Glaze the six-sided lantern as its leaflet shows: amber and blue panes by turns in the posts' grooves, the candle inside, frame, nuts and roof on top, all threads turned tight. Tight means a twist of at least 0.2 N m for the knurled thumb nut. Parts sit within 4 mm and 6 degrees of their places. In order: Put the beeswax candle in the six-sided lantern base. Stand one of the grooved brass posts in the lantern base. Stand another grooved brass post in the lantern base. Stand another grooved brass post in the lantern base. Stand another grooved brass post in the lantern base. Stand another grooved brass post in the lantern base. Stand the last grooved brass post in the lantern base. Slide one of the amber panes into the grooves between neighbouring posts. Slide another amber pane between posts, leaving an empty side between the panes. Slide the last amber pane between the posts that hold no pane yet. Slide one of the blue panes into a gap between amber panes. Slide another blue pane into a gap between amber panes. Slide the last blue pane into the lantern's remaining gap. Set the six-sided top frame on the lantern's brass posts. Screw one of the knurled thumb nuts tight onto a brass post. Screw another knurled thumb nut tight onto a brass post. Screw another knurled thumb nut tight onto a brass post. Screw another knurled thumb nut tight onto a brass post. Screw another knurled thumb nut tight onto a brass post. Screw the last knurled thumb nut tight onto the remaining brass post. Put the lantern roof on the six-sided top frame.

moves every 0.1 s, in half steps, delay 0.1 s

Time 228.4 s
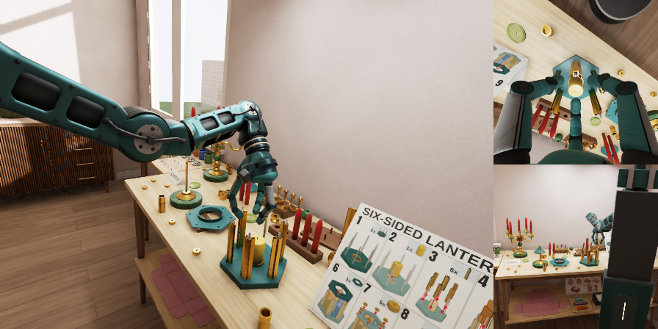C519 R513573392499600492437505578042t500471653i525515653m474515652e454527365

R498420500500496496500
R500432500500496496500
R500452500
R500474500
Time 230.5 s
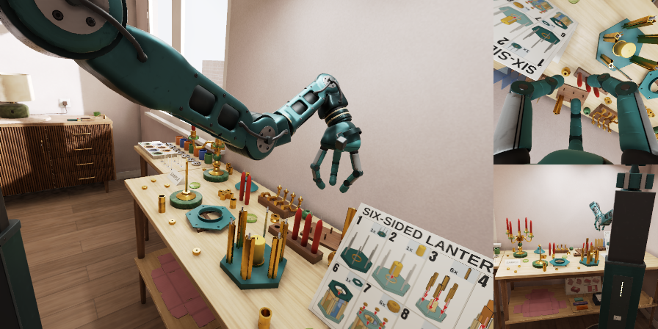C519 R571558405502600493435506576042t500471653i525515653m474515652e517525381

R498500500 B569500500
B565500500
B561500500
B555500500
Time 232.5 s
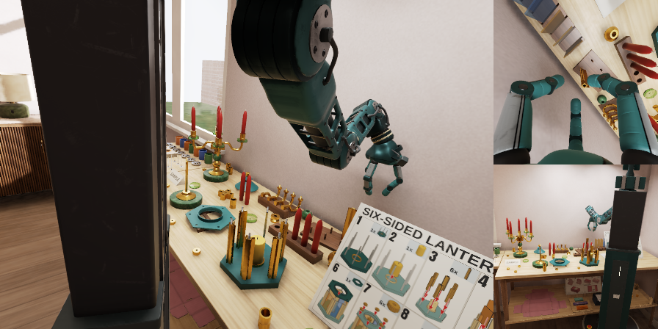C519 R609576440500600497407501537042t500471653i525515653m474515652e553534397

R472568542504468500500
R488552519504482500500
R498530504502492500500
hold
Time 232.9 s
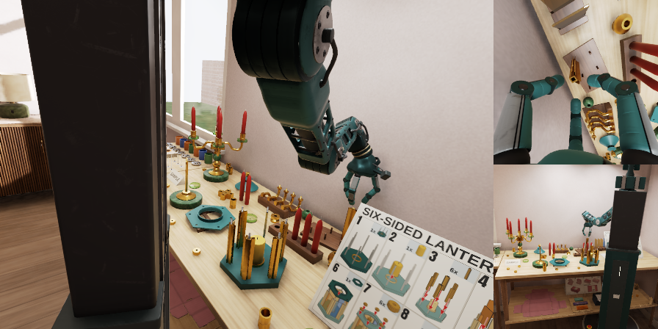C519 R603589448500600500402500518042t500471653i525515653m474515652e549537396

hold
hold
hold
hold
R502518498500502500500
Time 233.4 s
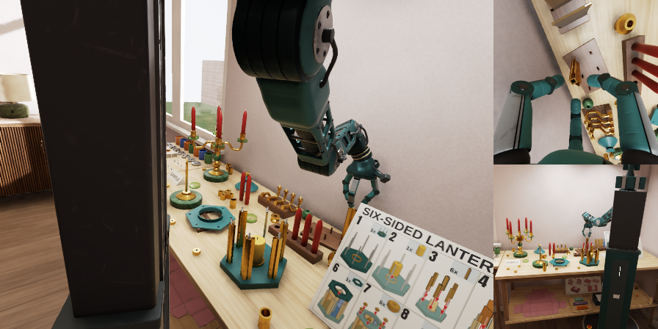C519 R604589448500600500402500518042t500471653i525515653m474515652e549537396

R502534498500504500500
R502540498
R502536500
R500522500
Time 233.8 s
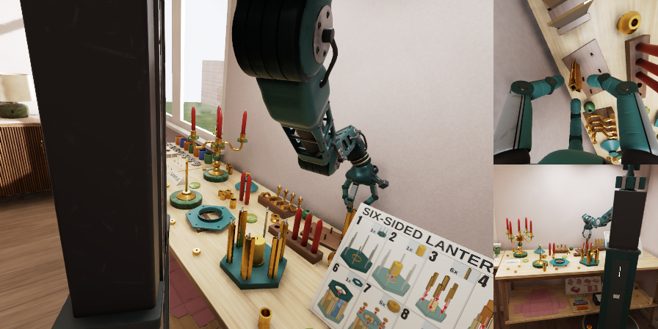C519 R604596447500600500402500519042t500471653i525515653m474515652e550537396

hold
hold
R500500500
hold
Rt500503500i497498500m501499501
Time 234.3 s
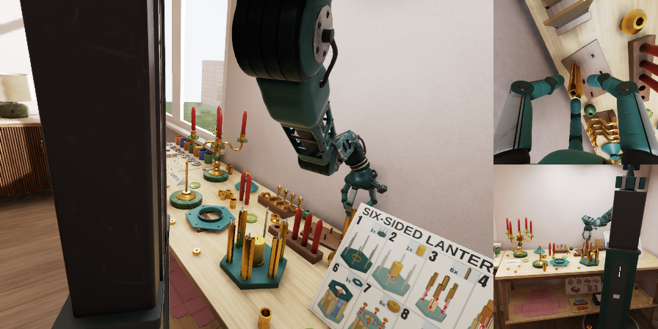C519 R604598447500600500402500519042t500471653i525515653m474515652e550537396

Rt500505500i495497500m503498501
Rt500505500m504498500
Rt500505500i495497500m505497500
Rt500505500i495497500m505497500
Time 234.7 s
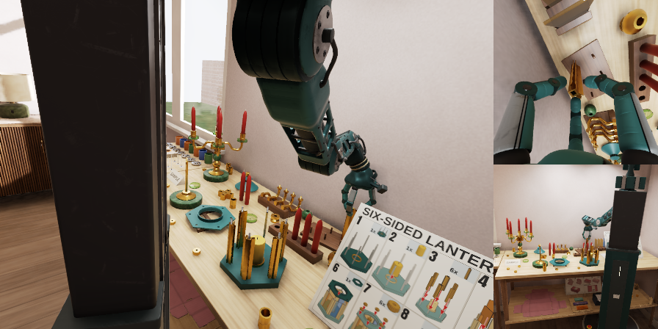C519 R604598448500600500402500519032t500476652i520512653m478513653e550537396

Rt500505500i495497500m504497500
Rt500505500i495497500m505497500
Rt500505500i495497500m505497500
Rt500505500i495497500m505497500
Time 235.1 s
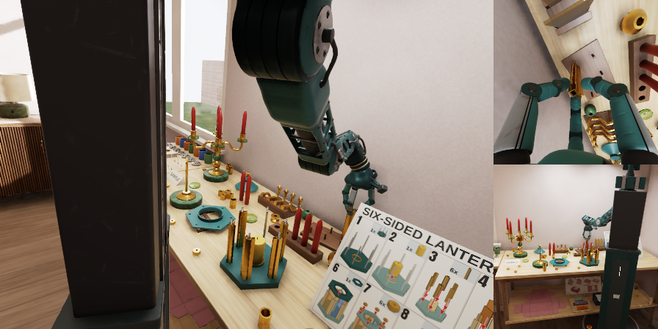C519 R604598448500600500402500519019t500483653i514508653m483510653e550537396

Rt500505500i495497500m505497500
Rt500503500i495497500m505497500
Rt500500499i495497499m501500499
Rt500502499i498499499m503498499
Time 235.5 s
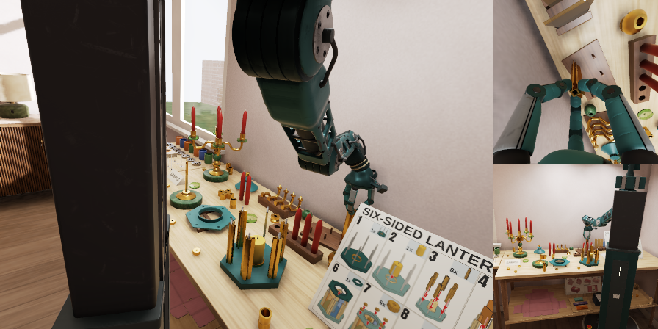C519 R604598448500600500402500519012t500484653i510506653m486508653e550537396

Rt500511495i489494493m513493493
Rt500519491i480489486m522487486
Rt500523487i474485480m528484480
R500496500
R500484500t500516491i482489487m520488487
R500472500t500516492i483490488m519488488
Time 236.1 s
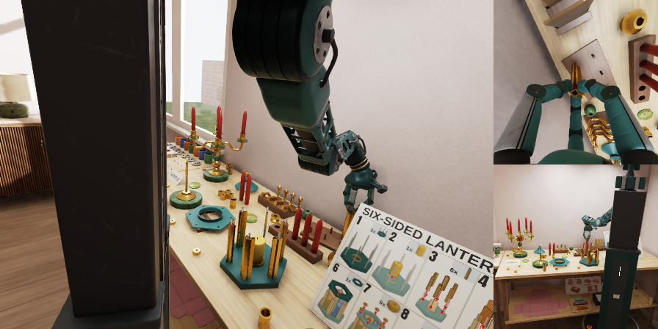C519 R604597448500600500402500519008t500487652i508505652m488507653e550537396

R498466500
R498462500t500517491i481489487m521487486
R500454500t500519489i479488484m523486484
R500442500t500521488i477486482m525485482
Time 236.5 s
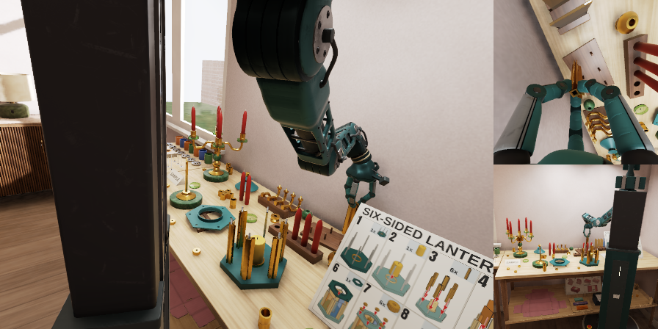C519 R604589448500600500402500519008t500487652i508505652m488507653e549537397

R500424500t500522487i476486481m526484480
R500408498m526484480
R500402498m526484480
R500404500
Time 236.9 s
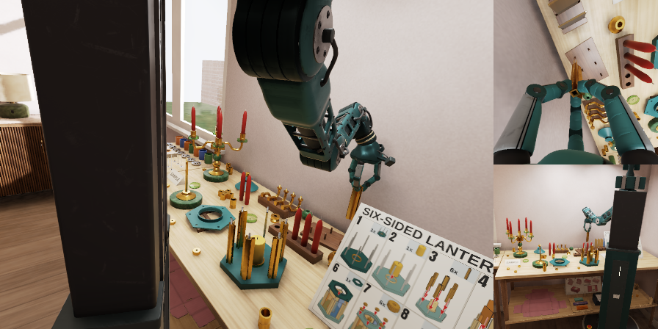C519 R604571448500600500402500519007t500487652i508505652m488507652e551533399

R500422500m526484481
R500442500
R500468500
Ri476486482m526484481
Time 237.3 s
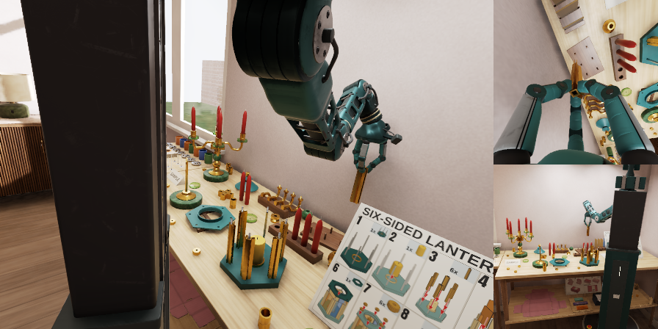C519 R604558448500600500402500519007t500487652i508505652m488507652e553528401

Rm526484481
Rm526483481
Rm526483481
Rm526483481 B494500500
Rm526483481 B482500500
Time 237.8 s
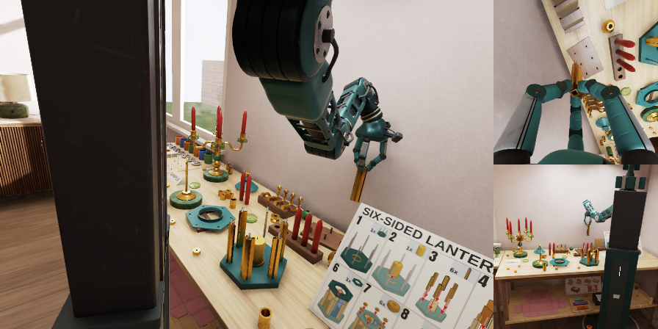C519 R604558448500600500402500519007t500487652i508505652m488507652e552528401

Rm526483481 B468500500
Rm525483481 B456500500
Rm525483481 B446500500
Rm525483481 B440500500
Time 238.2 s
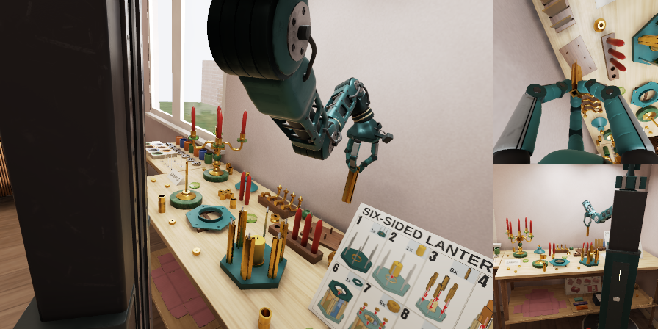C519 R590559444500600500402500519007t500487652i508505652m488507652e535528397

Ri477485482m525483481 B437500500
Ri477485482m525483481 B437500500
Ri477485482m525483481 B441500500
Ri477485482m525483481 B447500500
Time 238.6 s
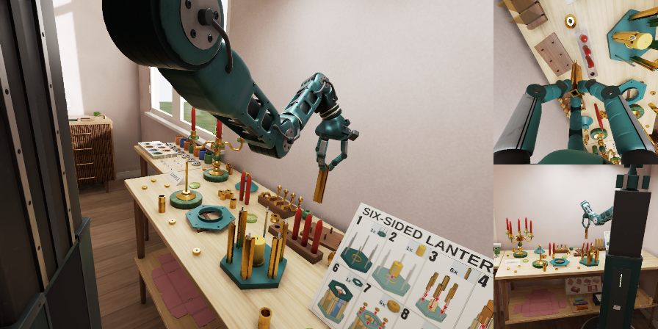C519 R563558438500600500402500519007t500487652i508505652m488507652e509528392

Ri477485482m525483481 B456500500
Ri477485482m525483481 B468500500
Ri477485482m525483481 B482500500
Ri477485482m525483481
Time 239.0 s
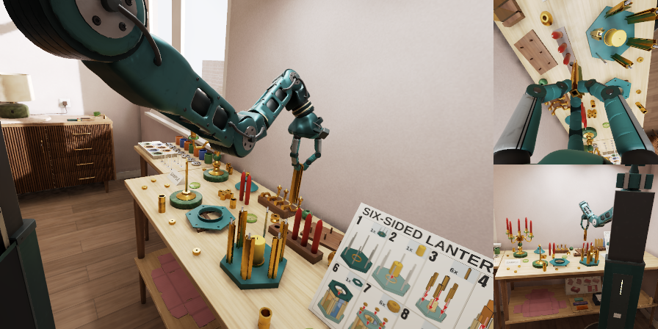C519 R546557434501600500402501519007t500487652i508505652m488507652e495528388

R510504501i477485482m525482481
Ri477485482m525482481
Ri477485482m525482481
Ri477485482m525482481
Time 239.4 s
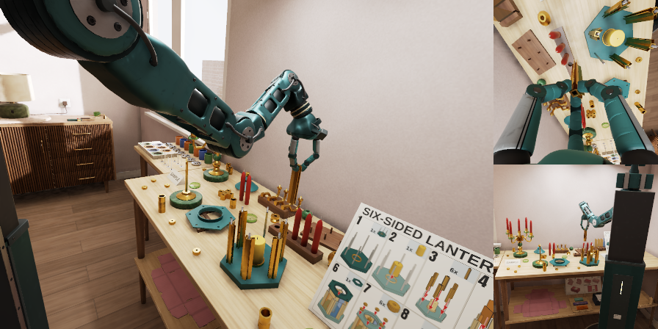C519 R547559434500600500402500519007t500487652i508505652m488507652e495528388

Ri477485482m525482481
Ri477485482m525482481
Ri477485482m525482481
Ri477485482m525482481
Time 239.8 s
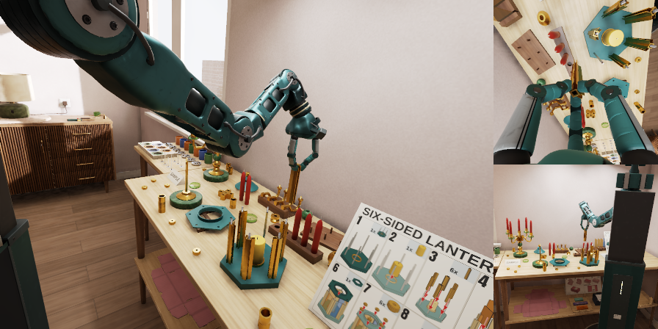C519 R546558434500600500402500519007t500487652i508505652m488507652e495528388

Ri477485482m525482481
R496496498i477485482m525482481
R483486492500490500500i477485482m525482481
R463474486500478500500i477485482m525482481
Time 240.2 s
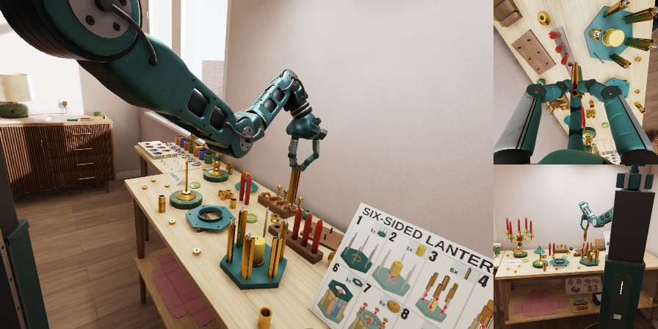C519 R546558434500600500402500519007t500487652i508505652m488507652e495529388

R436476476500468500500i477485482m525482481
R415486466500462500500i477485482m525482481
R425506469500464502500i477485482m525482481
R452520479500474502500i477485482m525482481
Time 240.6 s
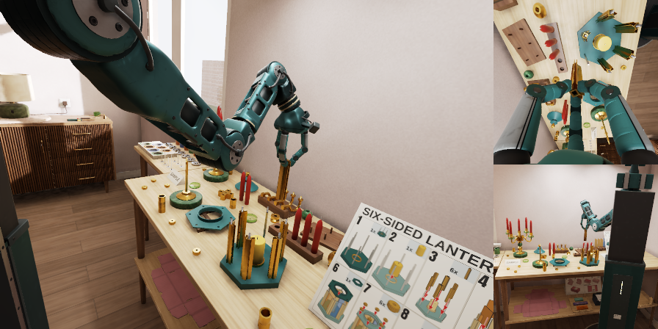C519 R532554429501600500400501494007t500487652i508505652m488507652e487540383

R477520492500486502500i477485482m525481481
R494510497i477485483m525481481
Ri477485483m524481481
Ri477485483m524481481
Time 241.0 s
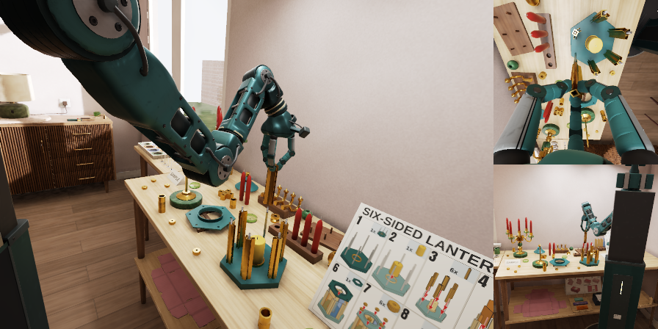C519 R527557427500600500401500485007t500487652i508505652m488507652e485543381

Ri477485482m524481481
R498506500i477485482m524481481
R500516500500500498500i477485482m524481481
R500522500t499522487i477485482m524481481
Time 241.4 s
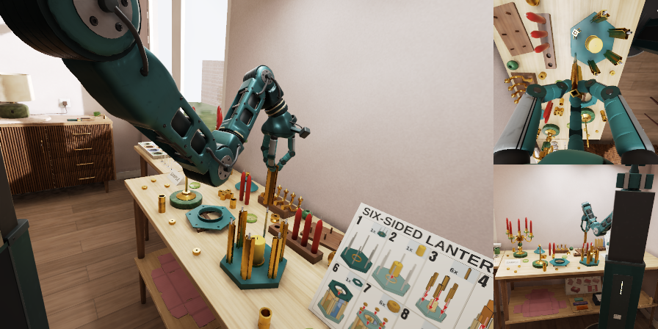C519 R527558427500600500401500486007t500487652i508505652m488507652e485544381

R500524498t499522487i477485482m524481481
R500524498t499522487i477485482m524481481
R500524498t499522487i478485482m524481481
R500530500t499522487i478485482m524481481
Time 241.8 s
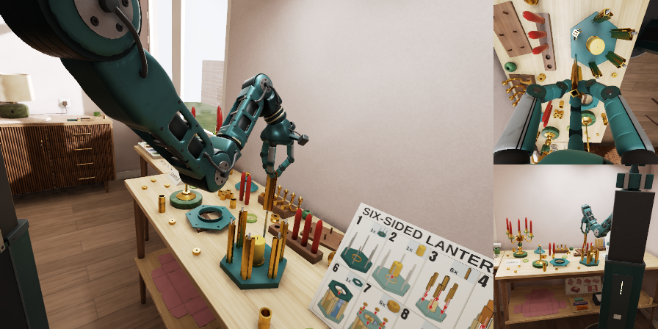C519 R527564427501600500401501485007t500487652i508505652m488507652e483546378

R500534500t499522487i478485483m524481481
R500548500t499522487i478485483m524481481
R500566500t499522487i478485483m524481481
R500576498t499522487i478485483m524481481
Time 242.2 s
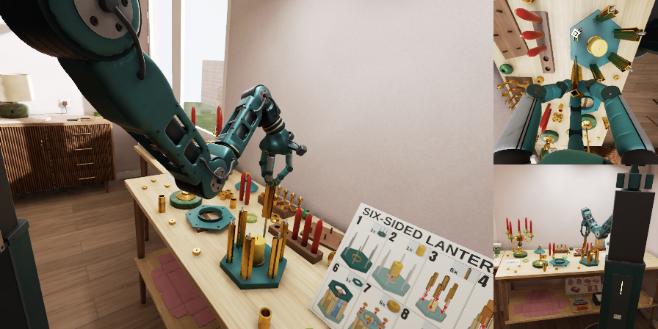C519 R527573427500600500401501486007t500487652i508505652m488507652e481550375

R500578498t499522487i478485483m524481481
R500576498500502498500t499522487i478485483m524481481
R502572498t499522487i478485483m524481481
R502556498t499522487i478485483m524481481
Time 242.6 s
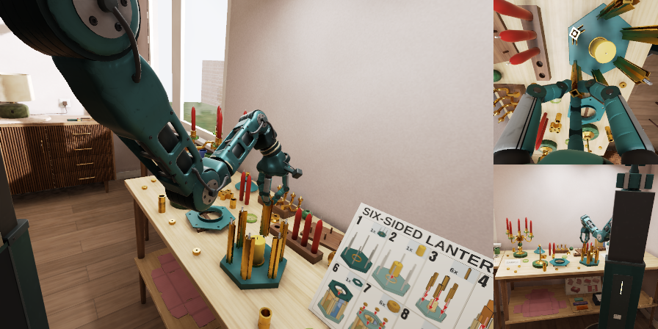C519 R527589427501600500401501486007t500487652i508505652m488507652e478554370

R502536498t499522487i478485483m524480481
R502518498t499522487i478485483m524480481
Rt499522487i478485483m524480481
Rt499522487i478485483m524480481
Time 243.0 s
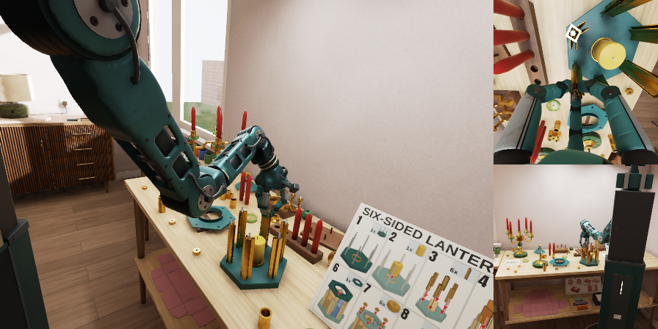C519 R527596427501600500401501486007t500487652i508505652m488507652e478555369

Rt499522487i478485483m524480481
Rt499519489i481487486m522484484
Rt500508496i492494495m509492495
Rt500499500i501500500m500500501
Rt500499500m499500500
R502500498t500499500i501501500m499501500
Rt500498500i501501500m499501499
Rt500496500i504502500m497502499
Rt500490500i512507500m492505499
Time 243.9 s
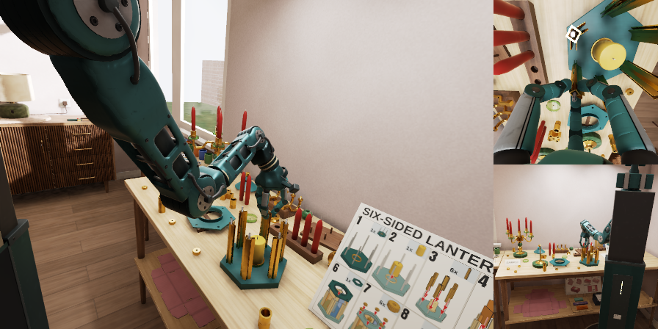C519 R527596427501600500401501486014t500484653i511506653m485509653e478555369

Rt500487500i515509500m487508499
Rt500491500i511507500m491505500
Rm496502500
hold
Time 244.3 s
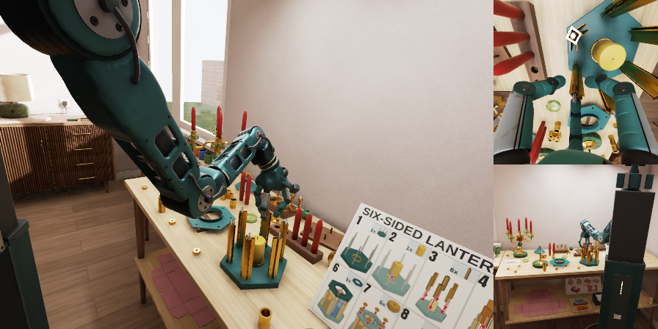C519 R527596427501600500401501486041t500471653i524514652m474515652e478555369

hold
hold
R500496500
R500486500e500488500
R500472500e500470500
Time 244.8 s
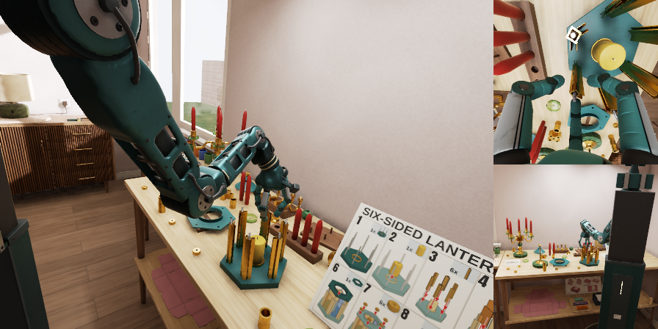C519 R527595427501600500401501486042t500471653i525515652m474515652e478555369

R500458500e500458500
R500448498e502454502
R500446498e502454502
R500452500e502456502
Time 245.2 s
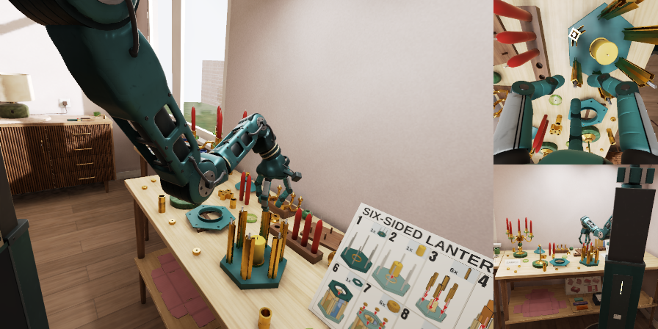C519 R527585427501600500401501486042t500471653i525515652m474515652e478545369

R500458500e500458500
R500460500e500458500
R500462500e500458500
R500470500e500460498
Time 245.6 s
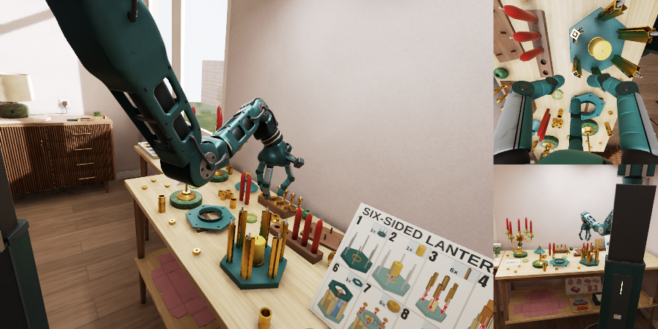C519 R527576427501600500401501486042t500471653i525515652m474515652e478536369

R500484500e498474498
hold
hold
R500500500
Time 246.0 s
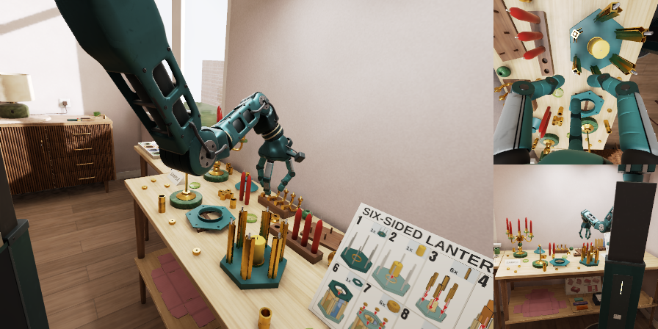C519 R527574427501600500401501486042t500471653i525515652m474515652e478533369

hold
hold
B505500500
B516500500
B530500500
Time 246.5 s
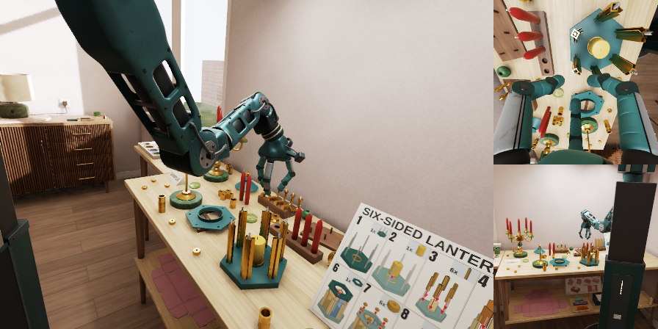C519 R528574427502600500401502486042t500471653i525515652m474515652e480533369

B543500500
B553500500
B559500500
B562500500
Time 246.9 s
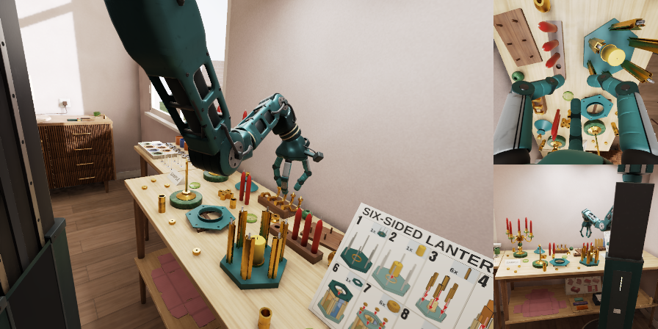C519 R547574431501600500401502486042t500471653i525515652m474515652e501533374

B562500500
B559500500
B553500501
B543500501
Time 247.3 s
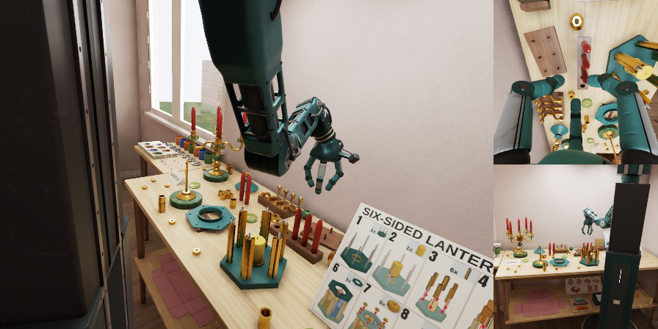C519 R573574437501600500401501486042t500471653i525515652m474515652e525533380

B531500500
B518500500
hold
hold
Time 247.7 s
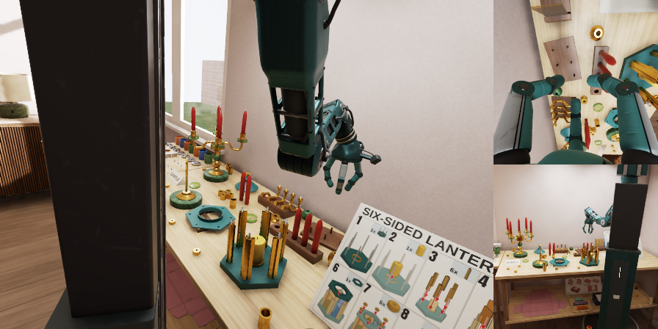C519 R585574440501600500401501486042t500471653i525515652m474515652e534533382

hold
hold
hold
hold
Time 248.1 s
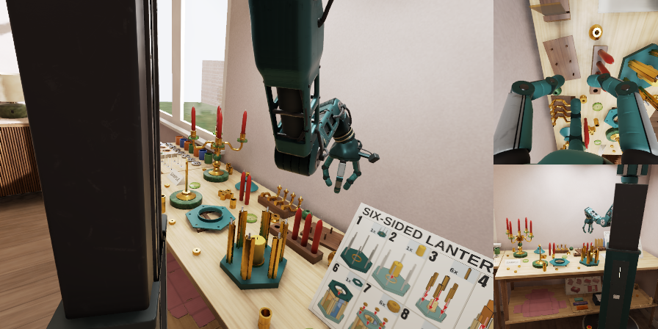C519 R583574440501600500401502486042t500471653i525515652m474515652e534533382

hold
hold
hold
hold
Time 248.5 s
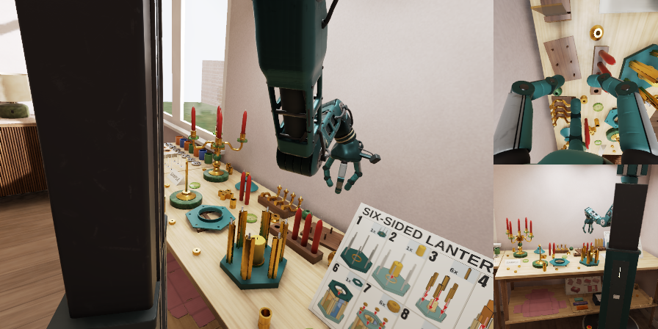C519 R583574440501600500401501486042t500471653i525515652m474515652e534533382

R523506490500498500500t500503500i498499500m502499500
R548512477t500506500i496498500m504498500
R570516465500496502500i496498500
R582518458500494502500t500506500i496498500m504498500
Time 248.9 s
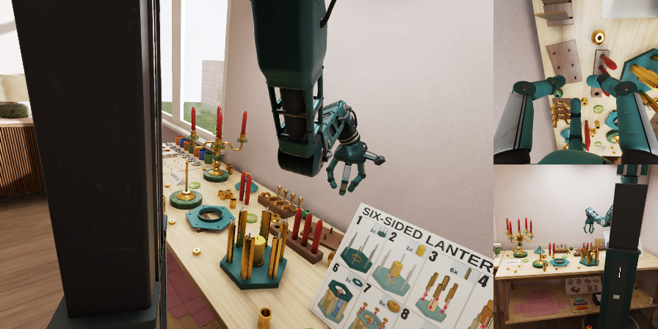C519 R590576437501600500401501485036t500475653i523513652m476514652e538533380

R591522455500494500500i496498500m504498500
R591528455500494500500i496498500m504498500
R580542460500494500500t500503499i497498499m502499499
R565552468t500500499i499499500m502499500
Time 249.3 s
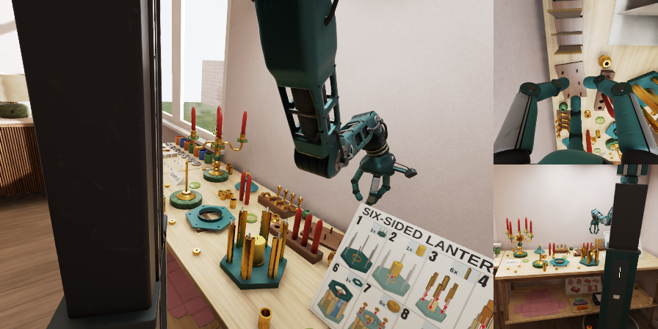C519 R609581427500600500402500481026t500480653i519511652m481511652e547530377

R536552481500498498500t500499500
R513542493
R500524498
R498508500
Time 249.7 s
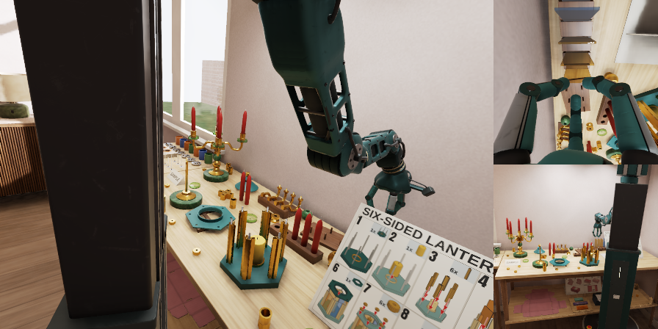C519 R616591424500600500402500479025t500479652i518510652m482510652e550529376

hold
hold
R498518498500498500500
R496536498500496500500
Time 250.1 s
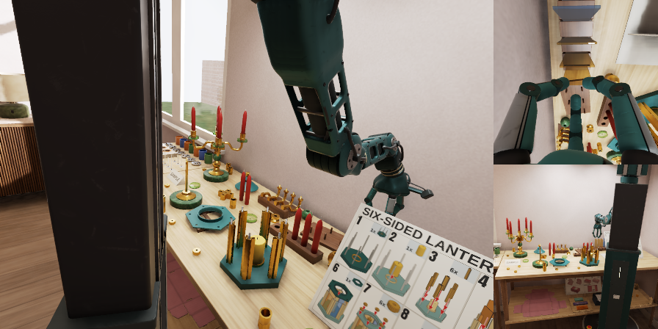C519 R616592424500600500402500479025t500479653i518510652m482510652e549529376

R496542498
R498536500
R500522500502500500500
R500510500
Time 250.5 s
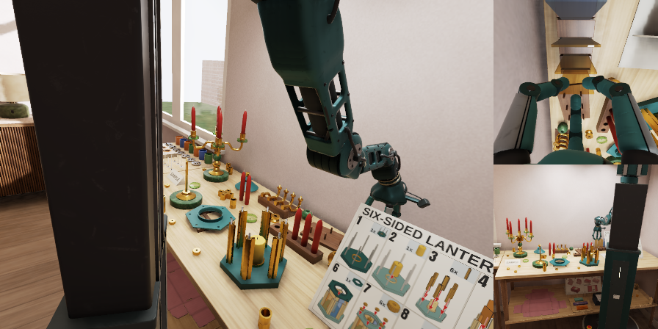C519 R615600423500600500403500477025t500479653i518510652m482510652e550529376

hold
hold
Rt500503500i498499500m502499500
Rt500505500i496497500m504498500
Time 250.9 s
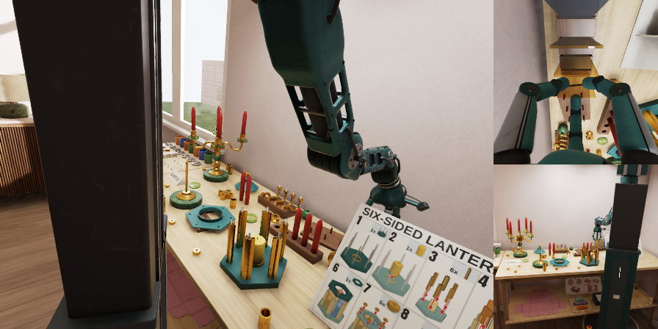C519 R615601423500600500403500477024t500480653i518510652m482510652e550529376

Rt500505500m504498500
Rt500505500i495497500m504498500
Rt500505500i495497500m504498500
Rt500505500i495497500m504498500
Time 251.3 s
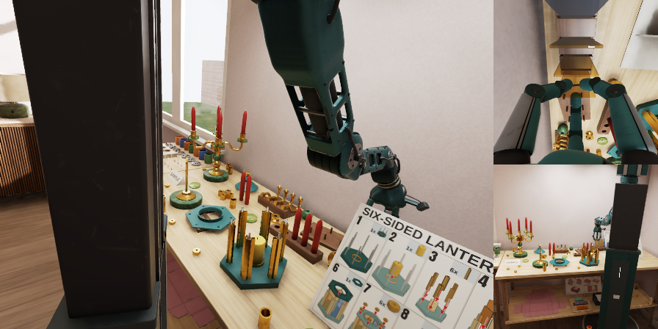C519 R615601423500600500403500477012t500487653i512507653m487508653e550529376

Rt500505500i495497500m504497500
Rt500505500i495497500m505497500
Rt500506500i495497500m501500500
Rt500504498i495497497m506497497
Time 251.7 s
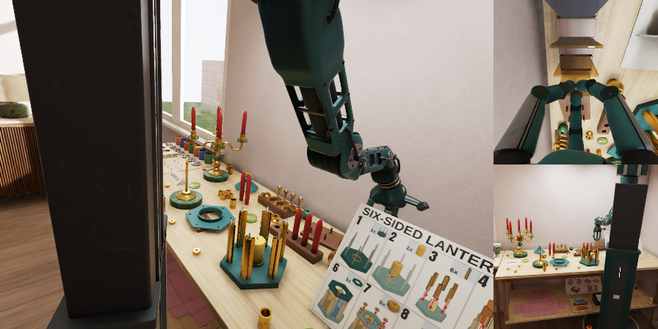C519 R615600423500600500403500477003t500492653i508505654m489506654e550529376

Rt500511493i485491490m516491490
Rt500518487i477487481m525486482
R500498500t500520486i475486479m527485479
R500488500i475486480
